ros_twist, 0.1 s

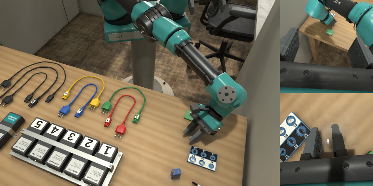R 812 29 24, 26 -66 -71, -93 -37 0, 22. L 476 141 301, 94 -14 -30, -18 -98 -10, 94. Camera 1143 -201 686, -63 10 -77, 15 99 0

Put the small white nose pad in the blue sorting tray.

right_twist: {linear: {x: 0.000, y: 0.000, z: 0.000}, angular: {x: 0.00, y: 0.00, z: 0.00}}
right_gripper: {position: 0.019}
left_twist: {linear: {x: 0.000, y: 0.000, z: 0.000}, angular: {x: 0.00, y: 0.00, z: 0.00}}
left_gripper: {position: 0.094}
